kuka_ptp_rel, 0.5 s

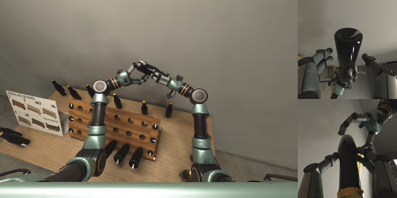R joints 10 -3 108 73 -55 -123, 595 -40 490, 61 78 10, -73 51 45, 41, tips 0 -29 145, 12 29 146, -12 28 146. L joints 19 -2 95 81 -62 112, 617 23 487, 47 -88 9, -9 6 99, 73, tips 0 45 145, 12 -44 147, -12 -44 147. Torso joints 867. Base. Head 0 52. Camera 131 0 862, 62 0 -79, 0 -100 0

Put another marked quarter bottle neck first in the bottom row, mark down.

R: PTP_REL {A1 0.13, A2 0.26, A3 -0.13, A4 0.08, A5 -0.02, A6 -0.34}
R: GRIP(25.7)
L: PTP_REL {A1 1.37, A2 -2.15, A3 -2.10, A4 -1.57, A5 -0.05, A6 -1.02}
L: GRIP(34.7)
L: SET_thumb({thumb_x 0.0, thumb_y -14.3, thumb_z -1.1})
L: SET_index({index_x 0.0, index_y 14.3, index_z -0.8})
L: SET_middle({middle_x 0.0, middle_y 12.3, middle_z -0.8})
